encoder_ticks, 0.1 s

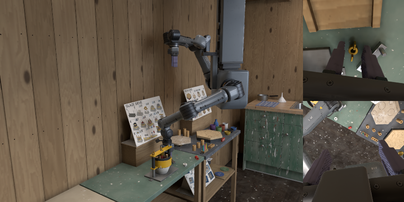R joints 157 -1 -141 69 80 104 -64, 392 5 693, 0 0 -100, 0 -100 0, 94. L joints 73 20 -108 82 -64 -12 -83, 460 106 18, -1 0 -100, -81 -59 1, 34. Torso joints 755. Base. Camera 632 1813 774, -4 -98 -18, -100 4 -2
3837,2042,443,2833,2953,3231,1321,94,2876,2279,819,2979,1321,1910,1104,34,755,0,0,2048

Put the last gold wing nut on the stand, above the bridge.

3837,2042,443,2834,2954,3231,1321,94,2873,2279,817,2975,1326,1907,1102,34,755,0,0,2048
